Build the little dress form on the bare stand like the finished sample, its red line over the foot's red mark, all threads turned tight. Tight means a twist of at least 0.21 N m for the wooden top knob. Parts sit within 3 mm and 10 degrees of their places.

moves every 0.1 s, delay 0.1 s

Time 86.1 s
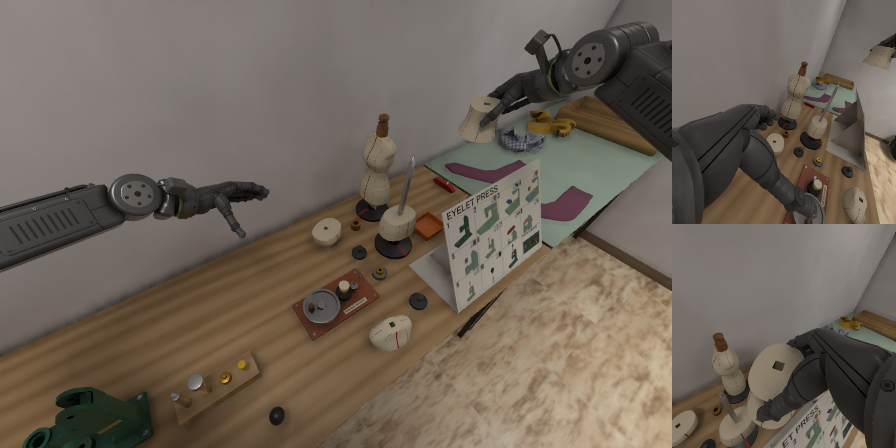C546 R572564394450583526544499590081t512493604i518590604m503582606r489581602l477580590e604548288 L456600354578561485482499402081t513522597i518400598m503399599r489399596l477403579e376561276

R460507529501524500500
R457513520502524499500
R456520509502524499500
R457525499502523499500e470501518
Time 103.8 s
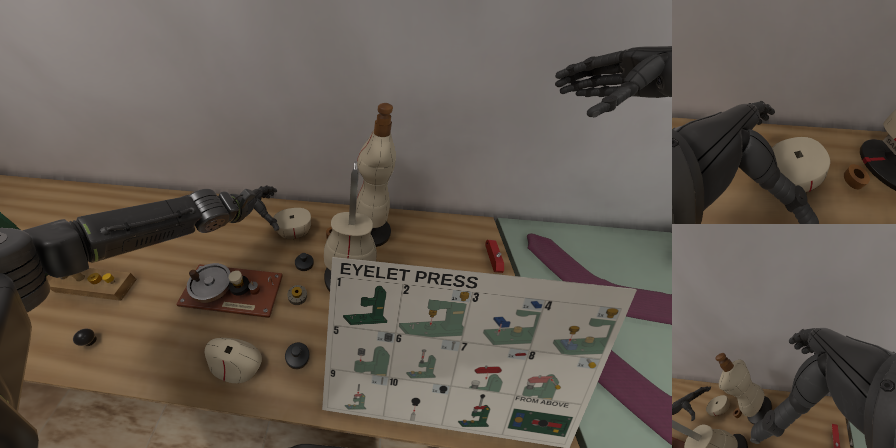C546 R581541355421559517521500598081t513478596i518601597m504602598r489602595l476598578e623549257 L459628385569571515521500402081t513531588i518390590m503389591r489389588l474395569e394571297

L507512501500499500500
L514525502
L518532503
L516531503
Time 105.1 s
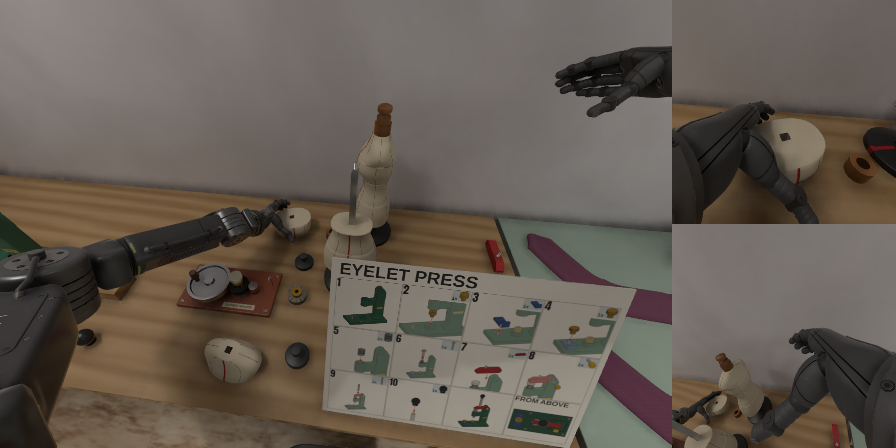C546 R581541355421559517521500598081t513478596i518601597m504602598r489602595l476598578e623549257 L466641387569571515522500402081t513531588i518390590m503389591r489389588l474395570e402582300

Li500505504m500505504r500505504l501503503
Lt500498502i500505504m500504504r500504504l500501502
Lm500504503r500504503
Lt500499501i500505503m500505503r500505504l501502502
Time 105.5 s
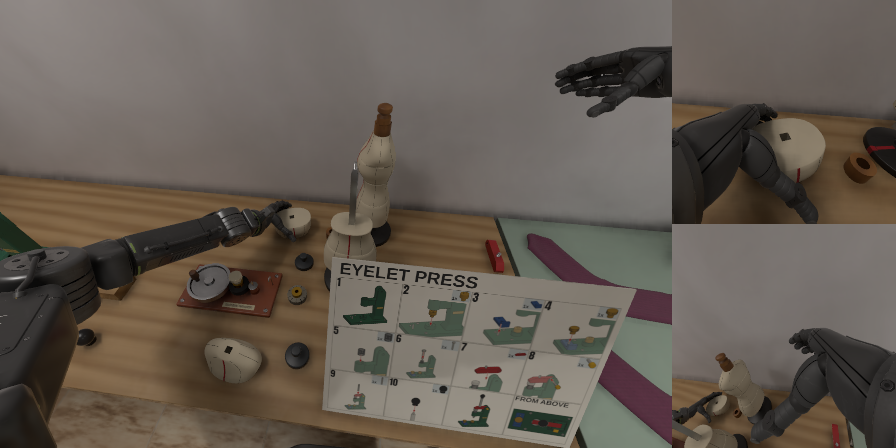C546 R581541355421559517521500598081t513478596i518601597m504602598r489602595l476598578e623549257 L466642387569571515522500402081t513526594i518397595m503396596r489395593l475398574e402582300

Lt500497502i500505504m500506504r500505504l501504504
Lt500496502i500504503r500505503l501504504
Lt500496503i500504503m500505503r500506503l500503503
Lt500496503i500507504m500505503r500506503l500504504
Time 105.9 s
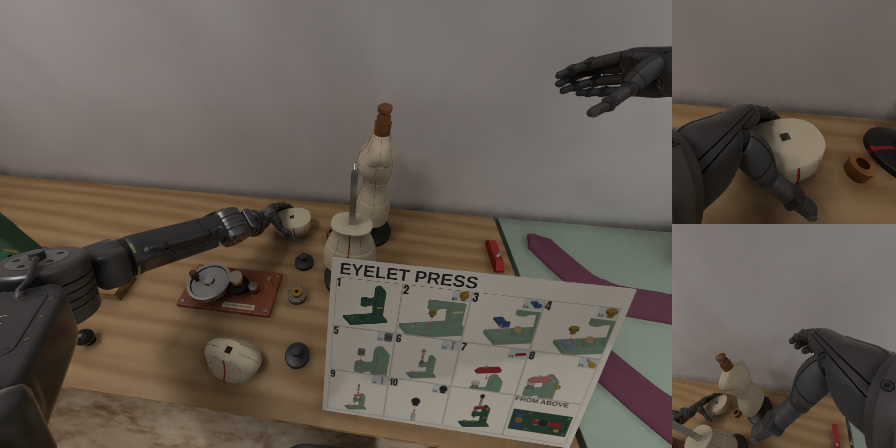C546 R581541355421559517521500598081t513478596i518601597m504602598r489602595l476598578e623549257 L466642387569571515522500402081t513523596i518402599m503402601r489402597l476402578e402582300

Lt500496503m500505503l500505504
Lt500496502i500501500m500505503r500504503l500505504
Lt500496502m500505502r500504502l500504503
Lt500497502m500505502r500505502l500504503
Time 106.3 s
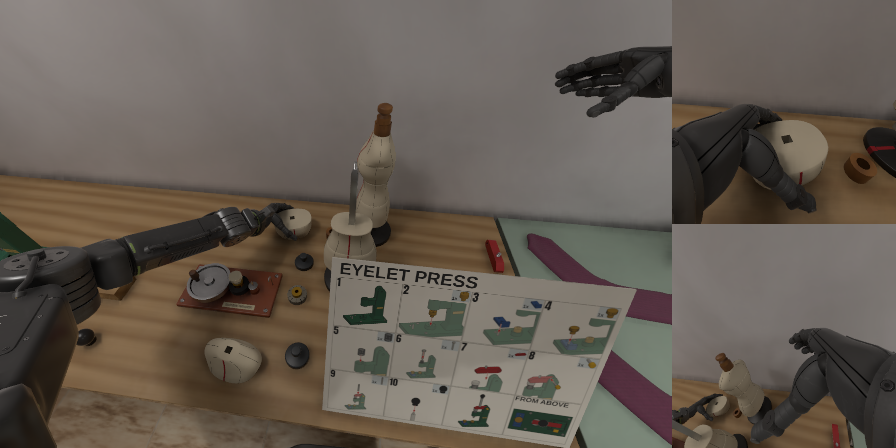C546 R581541355421559517521500598081t513478596i518601597m504602598r489602595l476598578e623549257 L466641387569571515522500402081t513518599i518406602m504408604r489407601l476408583e402582300

Lt500496502m500505501r500505501l500506504
Lt500495503m500499500r500505500
Lt500494503i500499500r500505500l500504502
Lt500494503r500505500l500503502
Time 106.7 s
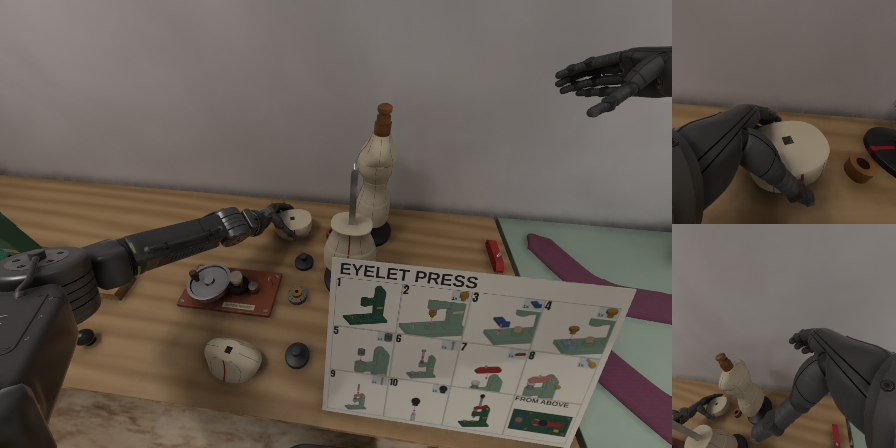C546 R581541355421559517521500598081t513478596i518601597m504602598r489602595l476598578e623549257 L466642387569571515522500402081t513513602i518405600m504411605r489414602l476414587e402582300

Lt500494502r500506500l500501500
Lt500492502i499504501m500503500r500497500l500499499
Lt500478504i499512504m500507501
Lt501464502i499518505m500511502
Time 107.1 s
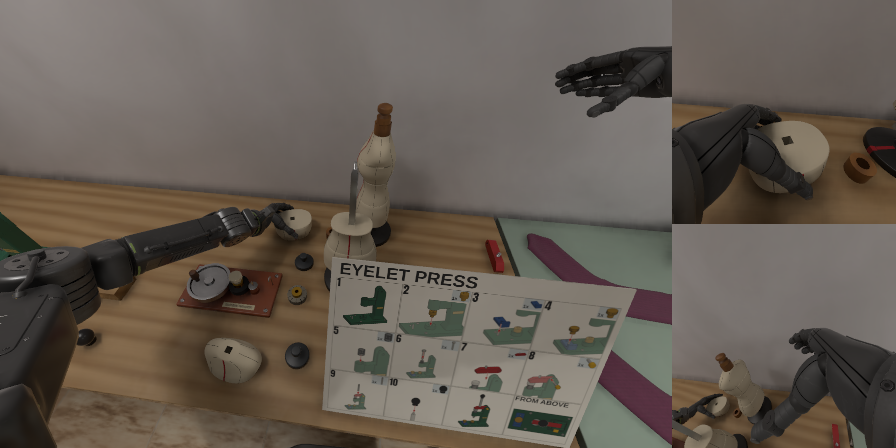C546 R581541355421559517521500598081t513478596i518601597m504602598r489602595l476598578e623549257 L466641387569571515522500402081t513507604i518406601m504411605r489414602l476415587e402582300

Lt500463500i500517504m500512501r501504501l500499500
Lt500464499i500518504m500516500r501509502l500501501
Lm500517500r501510502
Li499518504l500502501
Lt499464499r501508502
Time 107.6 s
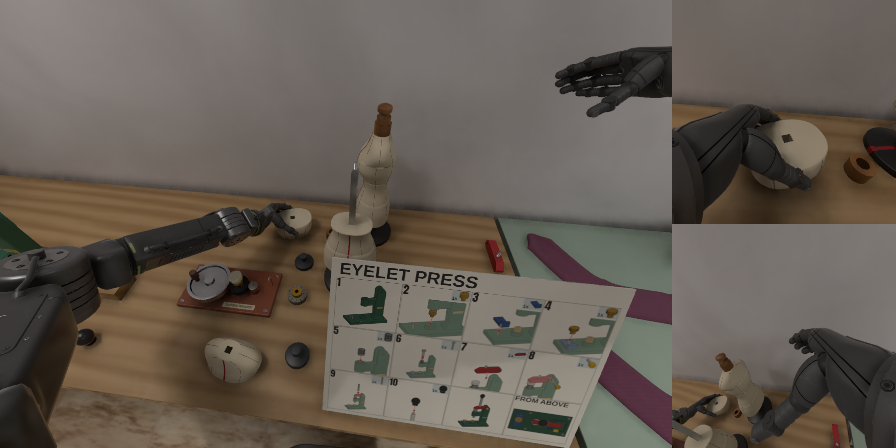C546 R581541355421559517521500598081t513478596i518601597m504602598r489602595l476598578e623549257 L466641387569571515522500402079t514502606i518411603m503411605r489412602l476415587e402582300

hold
hold
L501488499
L501474498
L503456496500502500500e488472502
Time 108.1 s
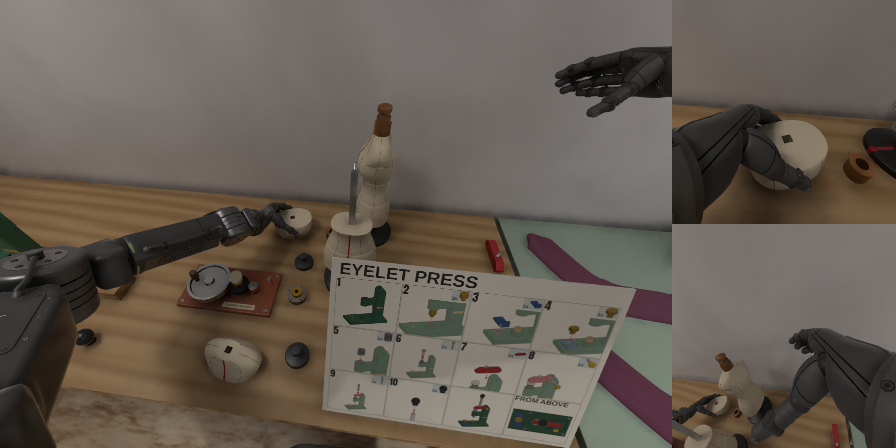C546 R581541355421559517521500598081t513478596i518601597m504602598r489602595l476598578e623549257 L466640387569571515522500402079t514502605i518411603m503411605r489413602l476416588e402582300

L505444493500504500500e486463503
L508437489500506500500e487458504
L510434487500507500500t498464499m502516501r502507501e488458502
L512433485500508500500e488459498
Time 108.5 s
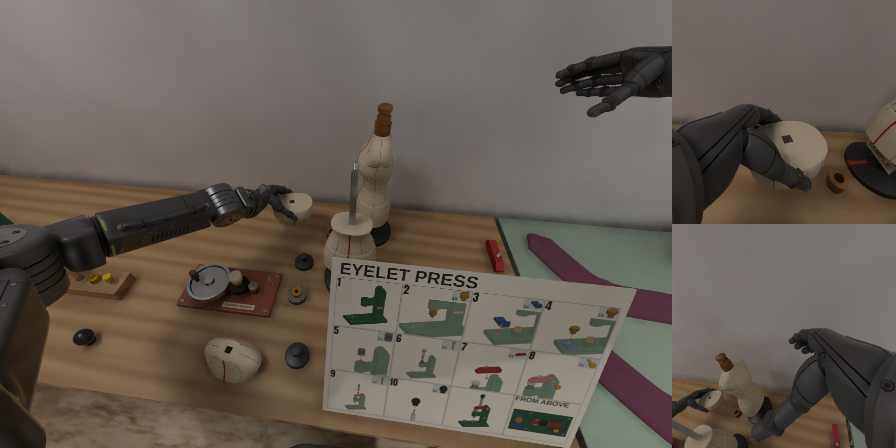C546 R581541355421559517521500598081t513478596i518601597m504602598r489602595l476598578e623549257 L468622385569571513518500402079t514502605i518411603m502411605r488413602l476416588e397572300

L514433484500508500500e490462497
L515434483501508500500e493464498
L517435481501508500500
L518435480501508499500
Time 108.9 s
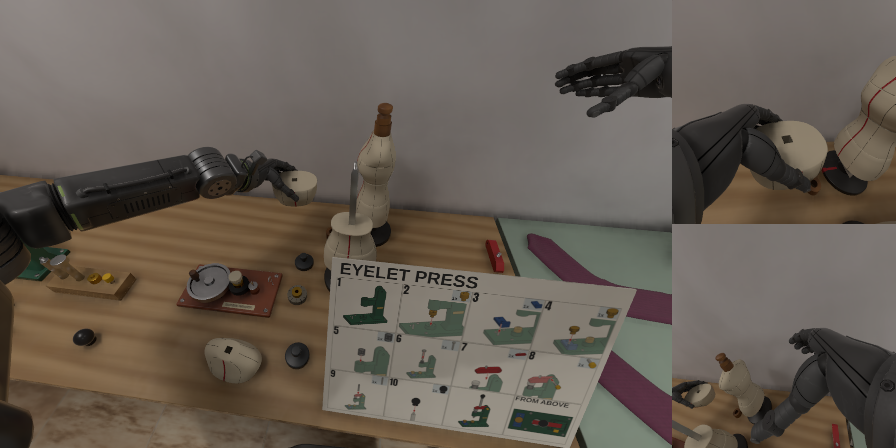C546 R581541355421559517521500598081t513478596i518601597m504602598r489602595l476598578e623549257 L473601380570571507510501400079t513502605i518411603m503411605r489412602l476416588e394559299

L519435478500508499500
L521436477500508499500
L522437475500508500500
L524439474500508500500e504476501
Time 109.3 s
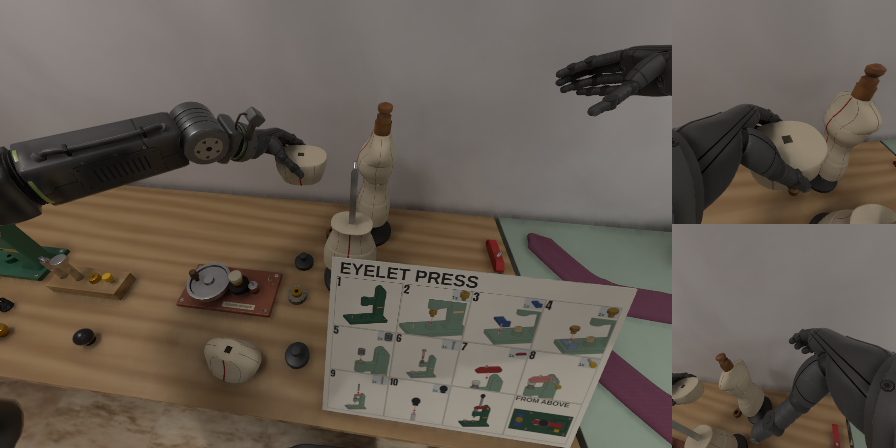C546 R581541355421559517521500598081t513478596i518601597m504602598r489602595l476598578e623549257 L479580373571571501501501400079t513502605i518411603m503411605r489412602l476416588e392550298

L525442472500508500500i498516503e507473502
L528444469500508500500
L530448467500507500500
L533453463501507500500
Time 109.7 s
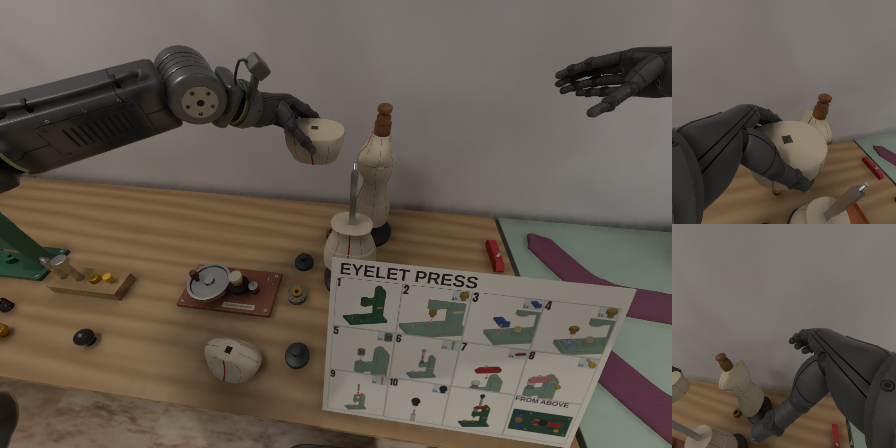C546 R581541355421559517521500598081t513478596i518601597m504602598r489602595l476598578e623549257 L488561364570571495493501400079t513502605i518411603m503411605r489412602l476416588e394542298

L535460461500507499500
L534474462500507499500
L530488466500506500500
L522503474
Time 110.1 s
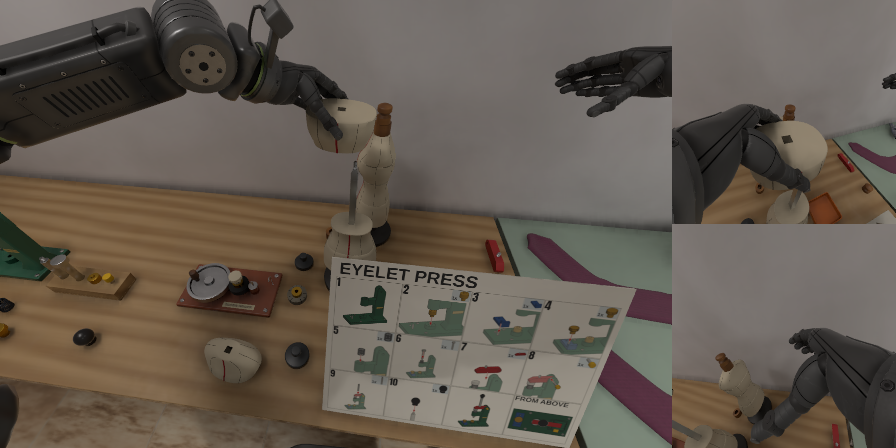C546 R581541355421559517521500598081t513478596i518601597m504602598r489602595l476598578e623549257 L499549352570571490485501401079t513502605i518411603m503411605r489412602l476416588e398535300

L513512484
L505512492500501499500
L501507496500501499500t500464499i497516503r502508501
hold
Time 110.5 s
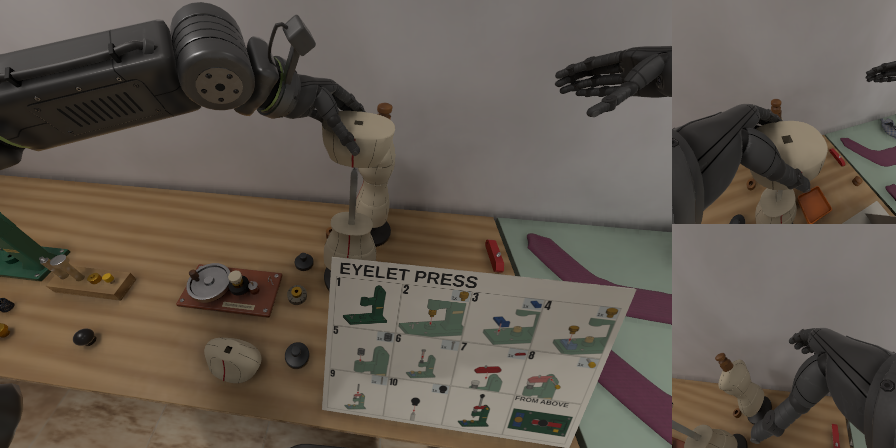C546 R581541355421559517521500598081t513478596i518601597m504602598r489602595l476598578e622549257 L504552347570571489483501402079t513502605i518411603m503411605r489412602l476416588e400535301

hold
hold
hold
L498500499501500498500
L497502498501499497500e496501497
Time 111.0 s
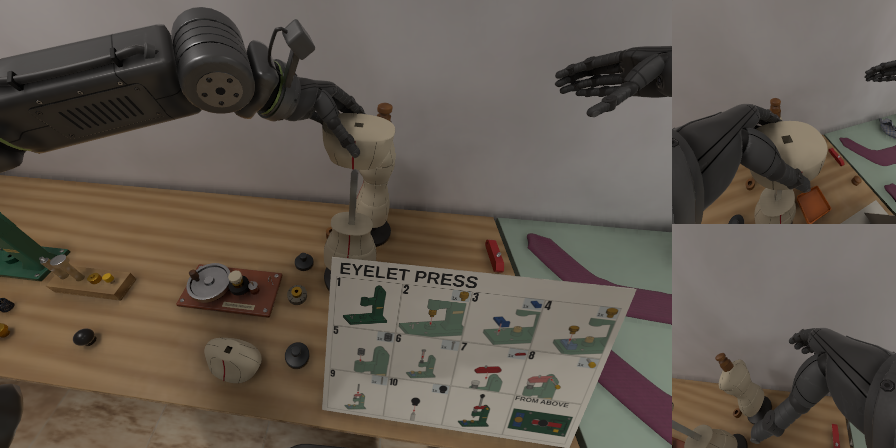C546 R581541355421559517521500598081t513478596i518601597m504602598r489602595l476598578e623549257 L504552347570570488482501402079t513502605i517411603m503411605r489412602l476416588e399536301

L497504498
L498505498
L498506499
L499506499
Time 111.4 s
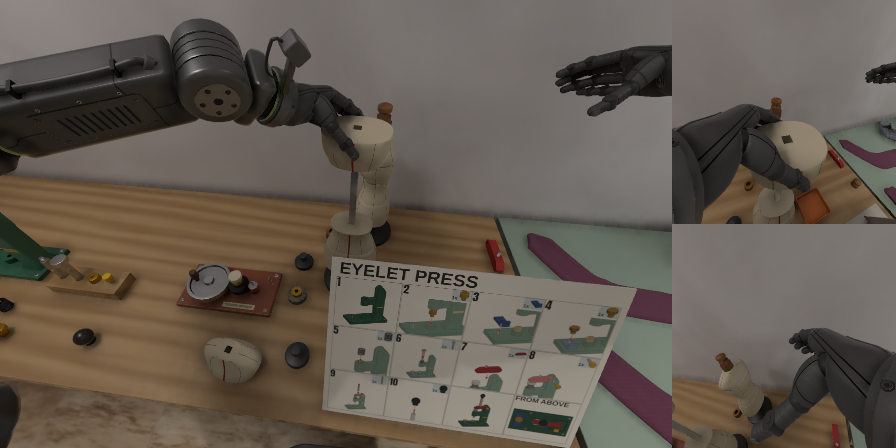C546 R581541355421559517521500598081t513478596i518601597m504602598r489602595l476598578e623549257 L504554347572569489483502401078t513502605i517411603m503411605r489412602l476416588e398536300

L499506499
L499506499
L499507499
L499507499
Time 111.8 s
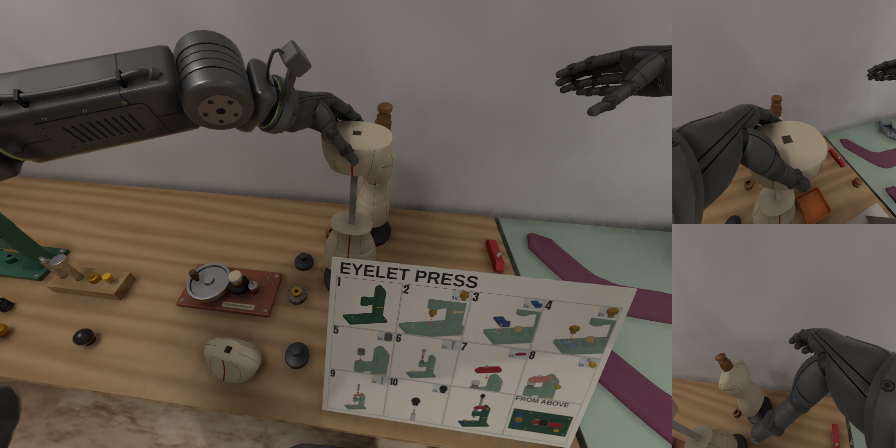C546 R581541355421559517521500598081t513478596i518601597m504602598r489602595l476598578e623549257 L504556347572569489483502401079t513502605i517411603m503411605r489412602l476416588e398537300

L499507499i497515503m502517500r502509502
L499506499
L499506499
L499506498
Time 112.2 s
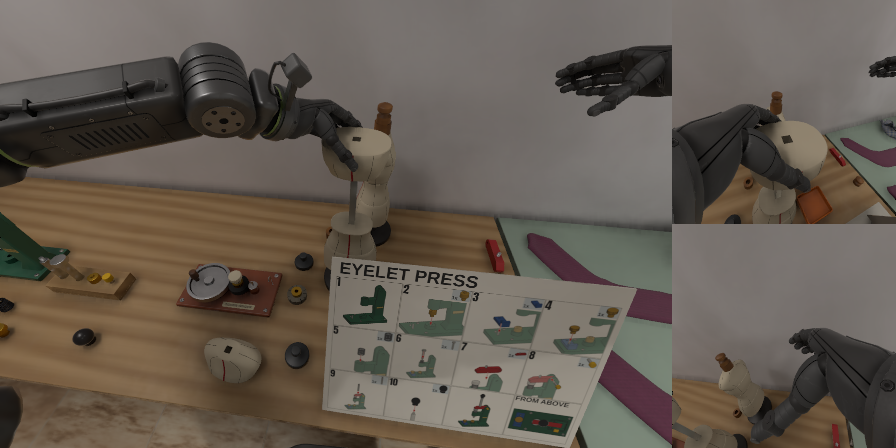C546 R581541355421559517521500598081t513478596i518601597m504602598r489602595l476598578e623549257 L504558347572569489483502401079t513502605i517411603m503411605r489412602l476416588e398538301

L499507498
L499506499
L499505499
L499502499
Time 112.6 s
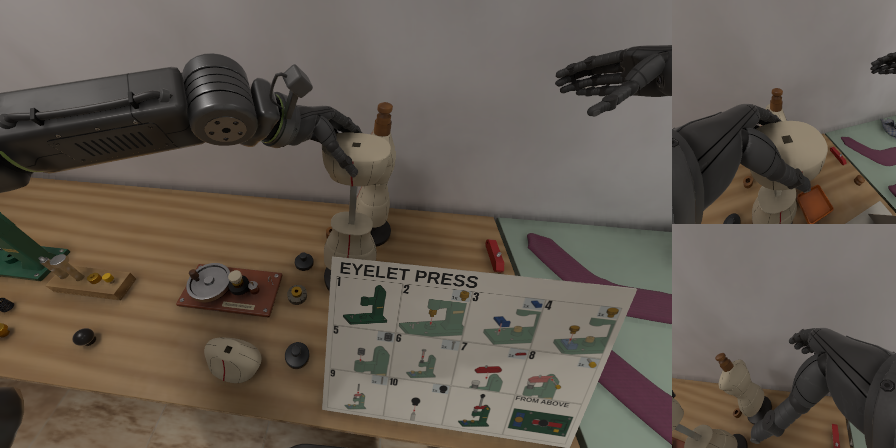C546 R581541355421559517521500598081t513478596i518601597m504602598r489602595l476598578e623549257 L504561347572569489483502401079t513502605i517411603m503411605r489413602l476416588e398539301

hold
hold
L499501499t501462499i500517504m500514501r501505501
L499512499
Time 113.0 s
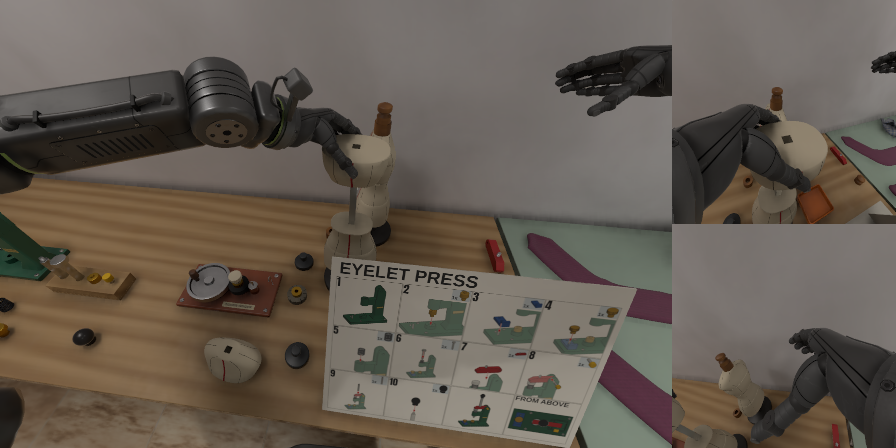C546 R581541355421559517521500598081t513478596i518601597m504602598r489602595l476598578e623549257 L504561347572569489483502401078t513502605i516411603m503411605r489413602l476416588e398540301

L499525499500500499500
L499537499
L499543499
L499546499
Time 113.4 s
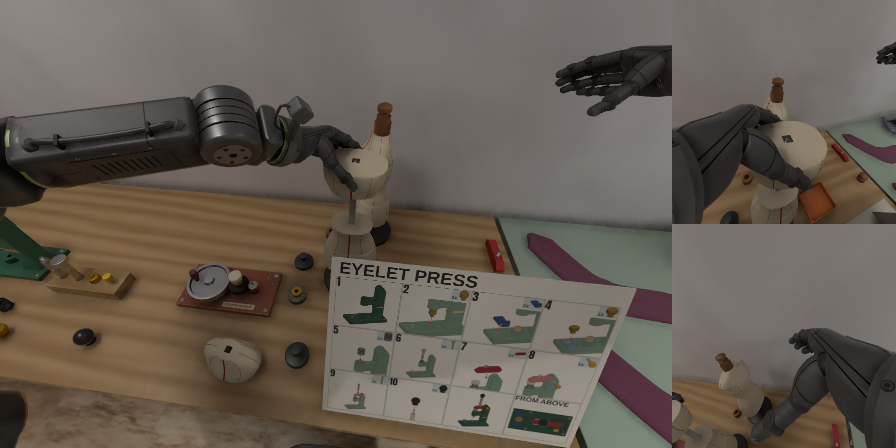C546 R581541355421559517521500598081t513478596i518601597m504602598r489602595l476598578e623549257 L504569347572568489483502401079t514502606i517410603m502411606r488412602l476416588e397543302

L500545499
L500539499
L500532499
L500524499
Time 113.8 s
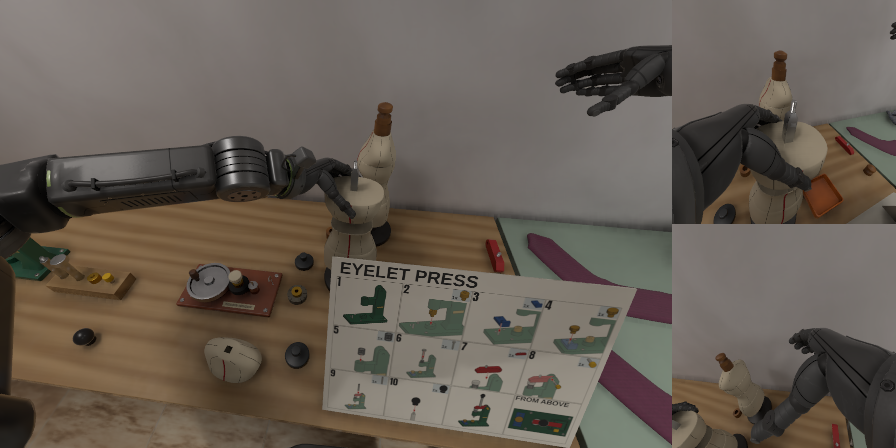C546 R581541355421559517521500598081t513478596i518601597m504602598r489602595l476598578e623549257 L504584347573568489483502401079t515502606i518410603m502411606r488412602l476416588e397552302

L500518499
L500511499
L500505499
hold
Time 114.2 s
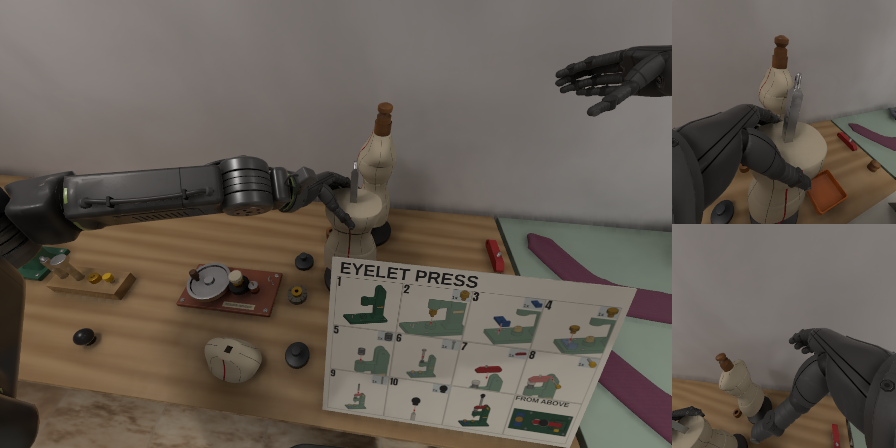C546 R581541355421559517521500598081t513478596i518601597m504602598r489602595l476598578e623549257 L504590347573568489483503401078t515501606i518411604m502411606r488412602l476416588e397556302

hold
hold
Le500516499
Le502532498
Le503544496
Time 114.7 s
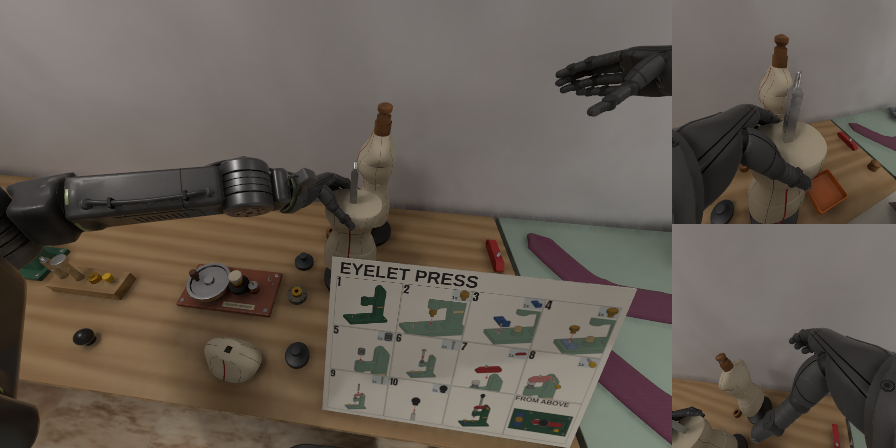C546 R581541355421559517521500598081t513478596i518601597m504602598r489602595l476598578e623549257 L504590347572568489483502401078t514501606i518411604m502411606r488412602l476416588e397558302

Le506549495
Le509552493
Le514553492
Le518555490
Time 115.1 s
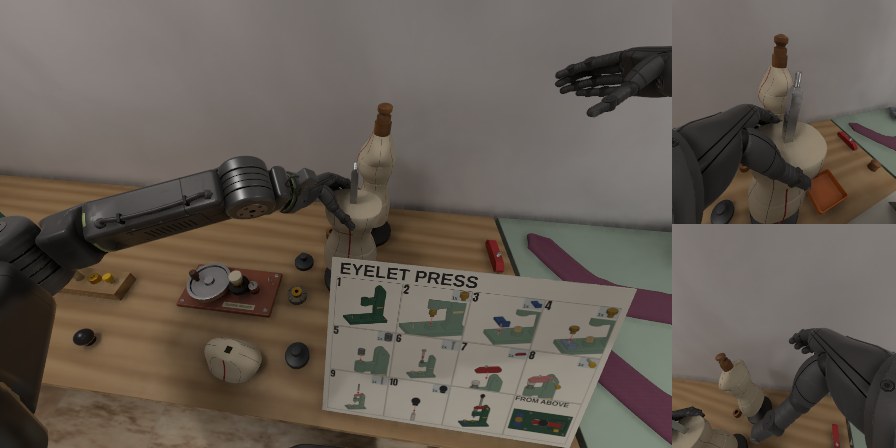C546 R581541355421559517521500598081t513478596i518601597m504602598r489602595l476598578e623549257 L504590347572568489483502401077t515501606i518412604m502410606r488412602l476416588e398573301

Le524556489
Le529556488
Le533553487
Le527538490
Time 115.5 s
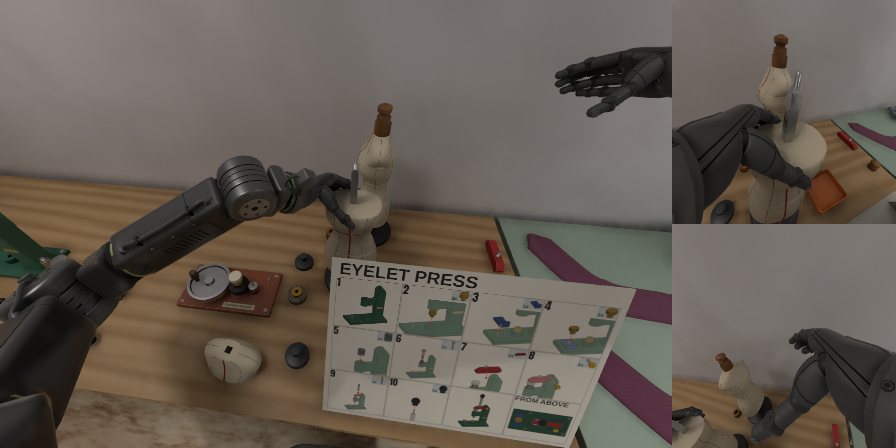C546 R581541355421559517521500598081t513478596i518601597m504602598r489602595l476598578e623549257 L504590347572568489483502402078t515501606i518412604m502410606r488412602l476416588e408595296

hold
hold
hold
hold
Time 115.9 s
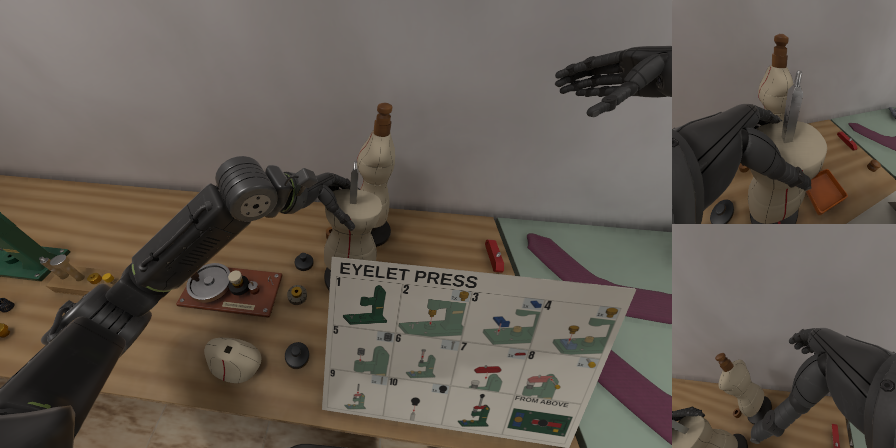C546 R581541355421559517521500598081t513478596i518601597m504602598r489602595l476598578e622549257 L504590347572568489483502401078t515501606i518411604m502410606r488412602l476416588e412600295

Lt499471500i500514503m501512501r502504501
Lt499489501i500505501m501505500r501502500
Lt500501500i499500500m500499500r500499500
Lt500501500i500499499m500499499r500499500l500499499
L499499499t500501500i500498499m500498499r500498500l500497498
Lt500501500i500497499m500498499r500497499l500496498
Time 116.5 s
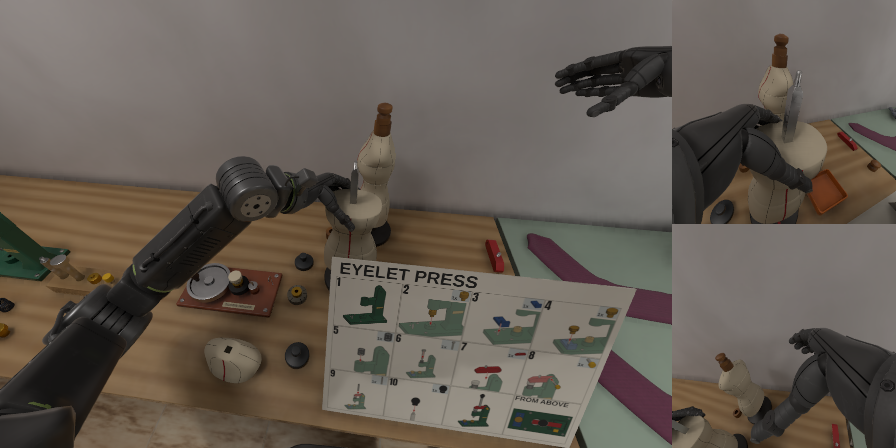C546 R581541355421559517521500598081t513478596i518601597m504602598r489602595l476598578e623549257 L504590347572568489483502401081t515504605i518411603m502409605r488410602l476416587e412600295

Lt500503499i500494497m500495497r500495497l500494496
Lt499516492i500488492m501490493r501493495l500490493
Lt500518491i500488492r501490493
Lt499514493i500492495r501492495
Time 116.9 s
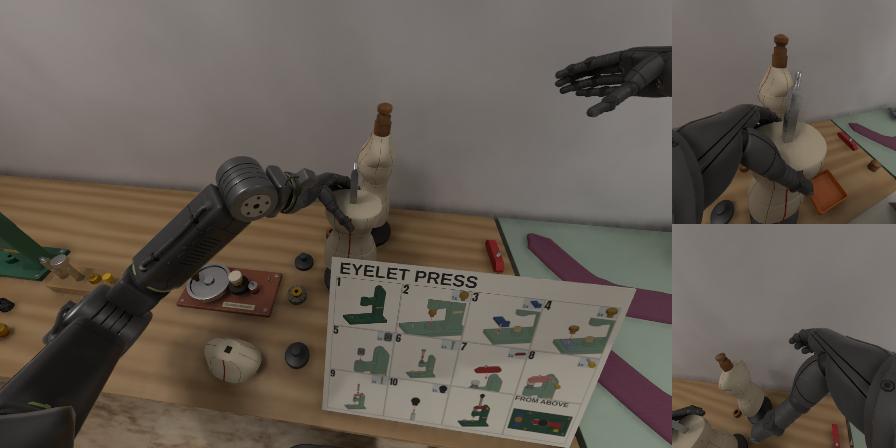C546 R581541355421559517521500598081t513478596i518601597m504602598r489602595l476598578e623549257 L504590347572568489483502401081t515509604i518404600m502404602r488405599l477409584e412600295

L498499499t498506496i500499499l500496497
L493493500i500502502r501498499
L485486501l500498498
L473478503m501500500
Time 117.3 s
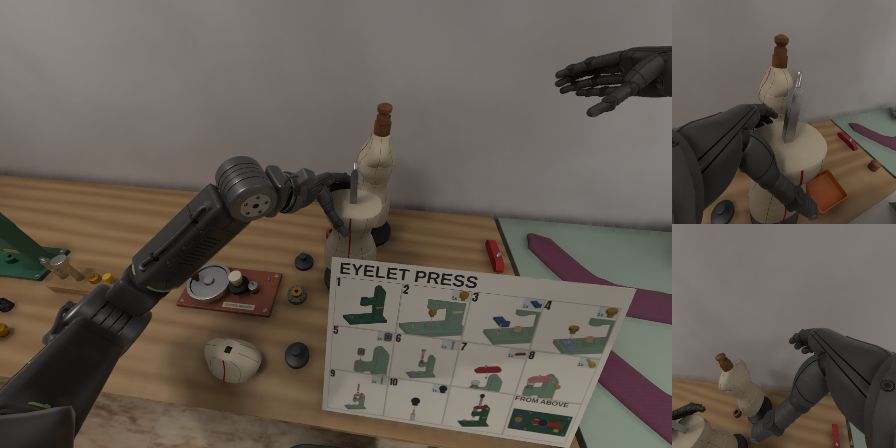C546 R581541355421559517521500598081t513478596i518601597m504602598r489602595l476598578e622549257 L503590347572568489483502401081t513523596i518397595m503398598r489398594l477403579e411600295

L462471505
L452466507
L446465510500501499500
L445470519500502499500
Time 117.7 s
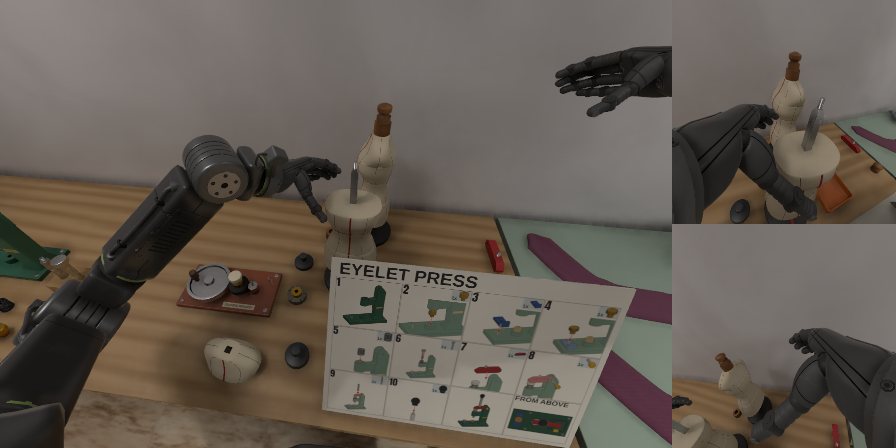C546 R581541355421559517521500598081t513478596i518601597m504602598r489602595l476598578e622549257 L493581349572568489483502401081t513523596i518398597m504398598r490397594l477402578e405594294

L446479528500502499500
L448499529500502499500
L449519521500502499500
L452535505500502499500
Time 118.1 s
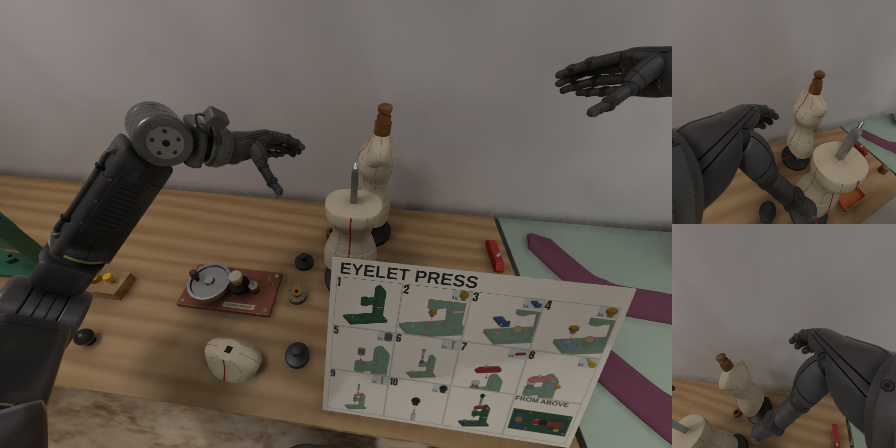C546 R581541355421559517521500598081t513478596i518601597m504602598r489602595l476598578e623549257 L475574357573567487481502402081t513523596i518398597m504398598r490397594l477402578e397588292

L455544489
L459548476499502499500
L462548467
L465546461499502500500
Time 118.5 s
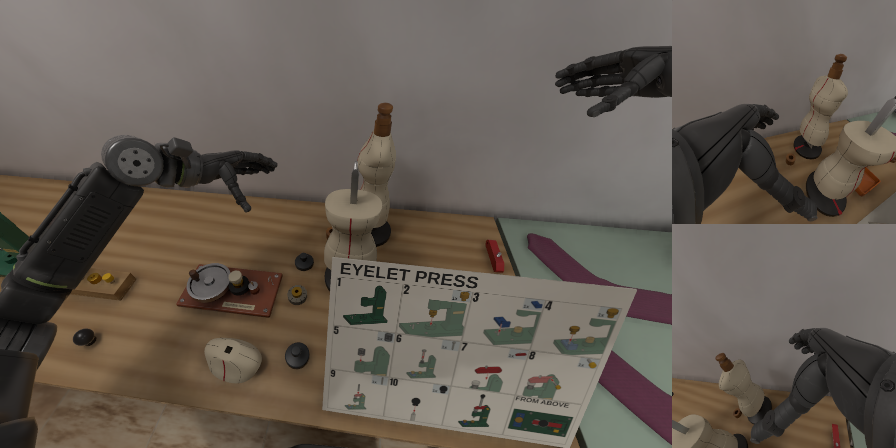C546 R581541355421559517521500598081t513478596i518601597m504602598r489602595l476598578e623549257 L460587356574566486479502402081t513523596i518398597m504398598r490397594l477402578e389592280

L467544457499502500500
L469541453499503500500
L470538450
L471535447499503500500e488497439
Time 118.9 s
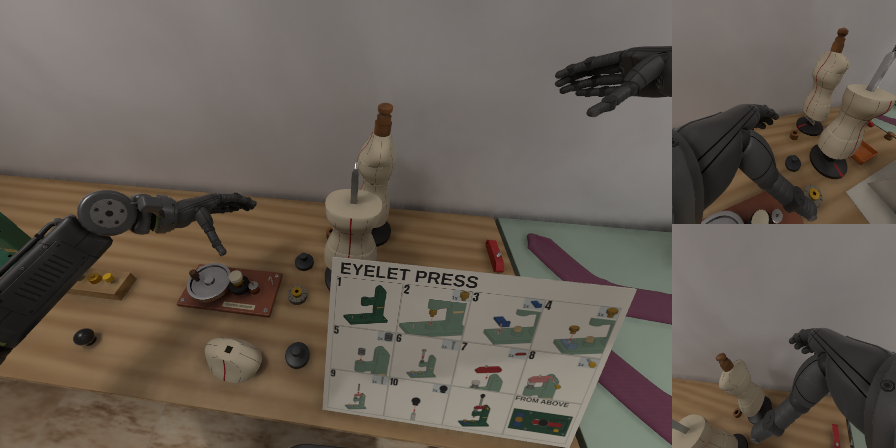C546 R581541355421559517521500598081t513478596i518601597m504602598r489602595l476598578e623549257 L449602343574566484477502403081t513523596i518398597m504398598r490397594l477402578e380592261

L472532444499503499500
L474531442
L477531441499503499500
L482534441
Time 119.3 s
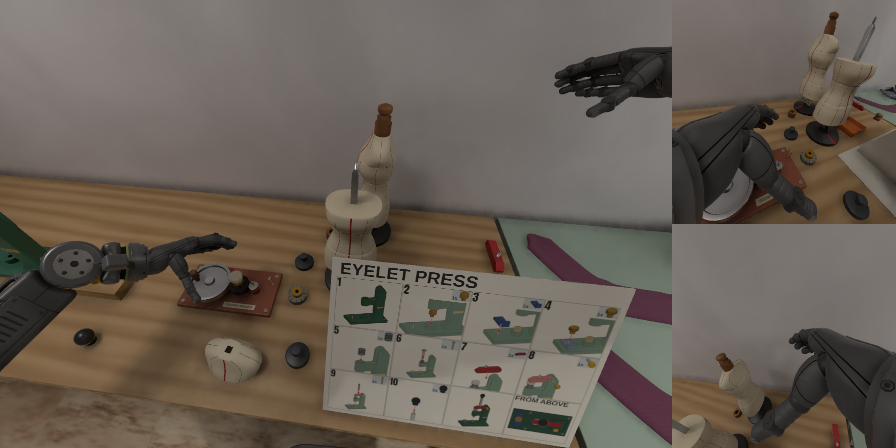C546 R581541355421559517521500598081t513478596i518601597m504602598r489602595l476598578e623549258 L440613325574565482475502403081t513523596i518398597m504398598r490397594l477402578e378592240

L487536444
L496536455499502500500
L503534467
L506524481
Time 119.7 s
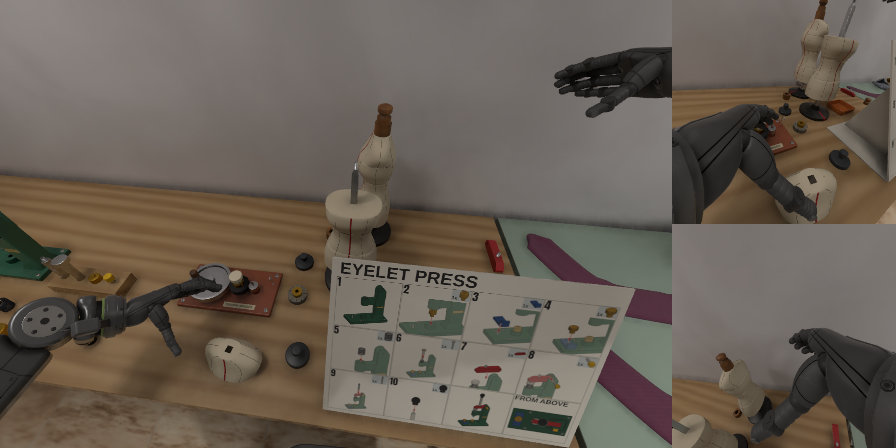C546 R581541355421559517521500598081t513478596i518601597m504602598r489602595l476598578e623549258 L435625308574564480473502404081t513523596i518398597m504398598r490397594l477402578e384597221

L504513491499501500500
hold
hold
hold
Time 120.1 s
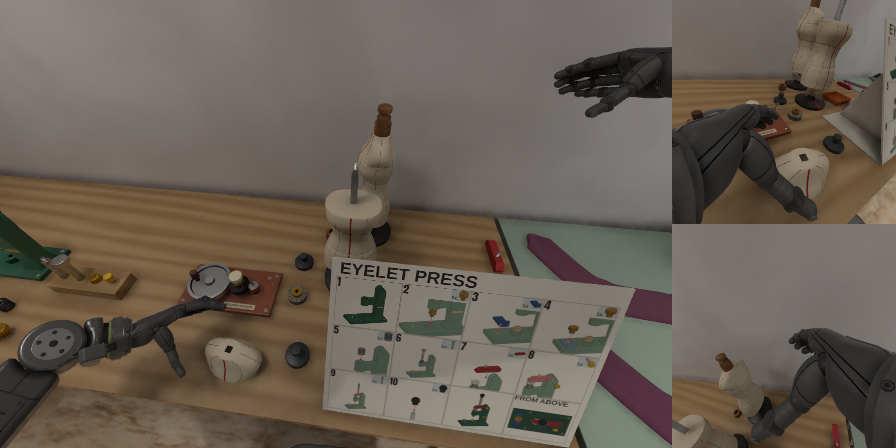C546 R581542355421559517521500598081t513478596i518601597m504602598r489602595l476598578e623549258 L436631303574564479472501404081t513523596i518398597m504398598r490397594l477402578e387598217

L507513496t500498501i500503502m500502501r500502501l500502502
L515525494t500496503i500502501m499500500r500505503l500503502
L519532493499500500500t500491504i500505502m500502501
L519530493t500500501i500503502m500502502r500501501
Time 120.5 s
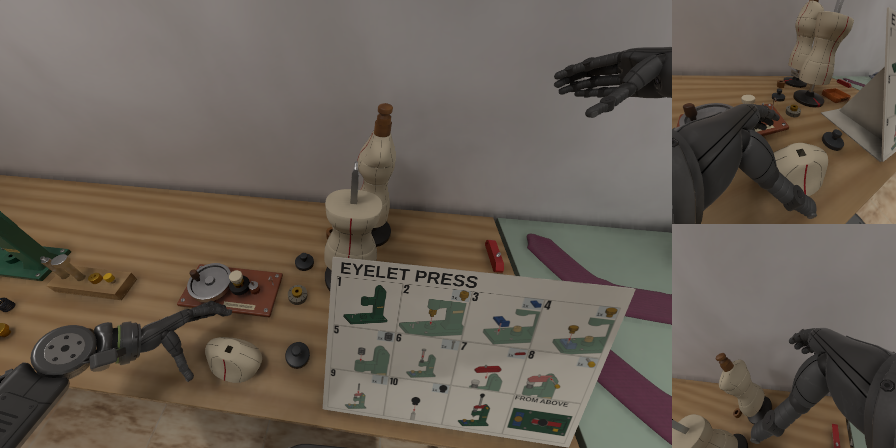C546 R581542355421559517521500598081t513478596i518601597m504602598r489602595l476598578e623549258 L439636302574564478472500404081t513520598i518401598m503399598r490400596l477405580e388600217

L515524494t500497501i500501500m500501500r500501501
L511518495t500489504i499506503m500504501
L507511497t500501499i500500501m500502501
Lt500498501i500501501m500501501
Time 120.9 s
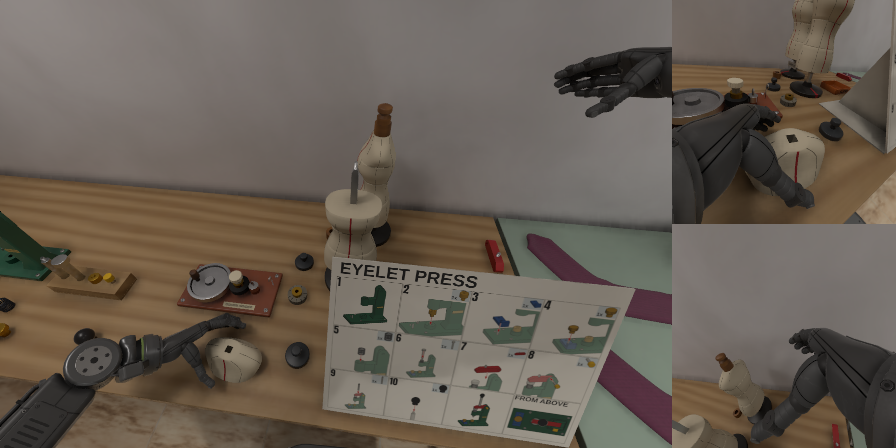C546 R581542355421559517521500598081t513478596i518601597m504602598r489602595l476598578e623549258 L444644300574564478472500404081t512513601i518405600m503402599r490402597l477405580e391603216

L501502499t500489503i500506502m500504502
Lt500504499i500499499m500500501l500500501
hold
hold
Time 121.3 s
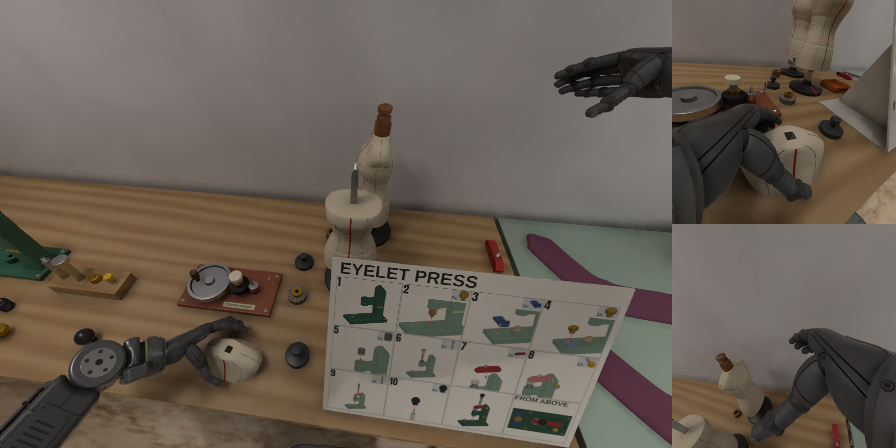C546 R581542355421559517521500598081t513478596i518601597m504602598r489602595l476598578e623549258 L445645300574564478472500404081t512515601i518405600m503403601r490402597l477405580e391604216

Lt500498502i500503502m500505503r500504503l500504503
Lt500494503
Lt500492504i500504503m500505503r500505503l500507505
Lt500493502i500504502m500505502r500506503l500506504
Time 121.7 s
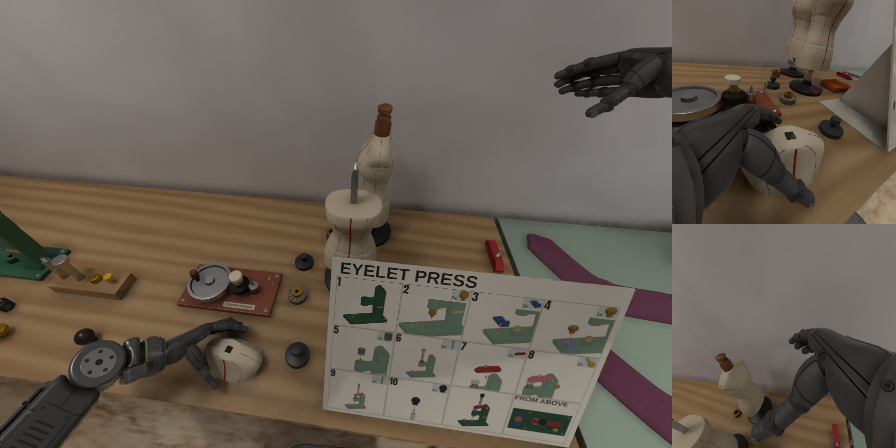C546 R581542355421559517521500598081t513478596i518601597m504602598r489602595l476598578e623549258 L445645300574564478472500404081t512513602i518407602m503407604r490405600l477408583e391604216

Lt500495502i500506503m500505502r500506502
Lt500496501i500506502m500505501r500506501l500503502
Lt500499500m500505500r500505500
Lt500497501i500503501m500504500r500505500
